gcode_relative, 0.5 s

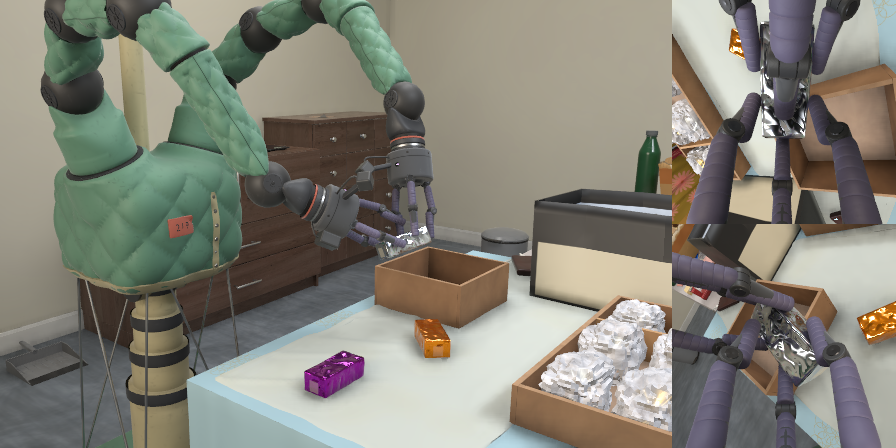R 665 47 163, 56 71 -42, 75 -65 -10, 48. L 684 87 167, 29 -26 -92, -96 -6 -28, 48. Camera 1267 -861 440, -61 76 -23, 78 63 0

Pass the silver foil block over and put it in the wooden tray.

T1 G91 G1 X0.1 Y-0.4 Z-0.2 A0.0 B0.1 C0.1 S63.8
T2 G91 G1 X0.0 Y0.0 Z0.0 A0.0 B0.0 C0.0 S45.0
